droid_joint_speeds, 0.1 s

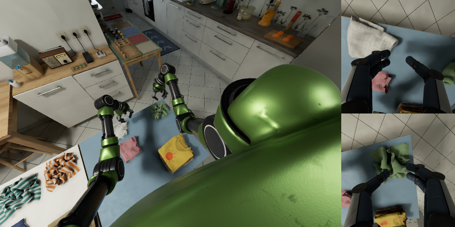R joints 17 27 87 44 -114 100, 602 -303 945, 0 1 -100, -13 -99 -1, 35, tips 0 -27 146, 12 25 147, -12 25 147. L joints -19 29 79 31 -91 119, 609 -15 905, 1 9 -100, 7 -99 -9, 33, tips 0 25 146, 12 -25 147, -12 -25 147. Torso joints 637. Base. Camera 91 -41 1628, 43 -30 -85, -58 -82 0

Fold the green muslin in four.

[0.00, -0.01, 0.01, 0.00, 0.00, 0.00, 0.72, 0.000, 0.000, 0.000, 0.000, 0.000, 0.000, 0.000, 0.000, 0.000, 0.00, -0.01, 0.01, 0.00, 0.00, 0.00, 0.74, 0.000, 0.000, 0.000, 0.000, 0.000, 0.000, 0.000, 0.000, 0.000, 0.001, 0.000, 0.000, 0.00]
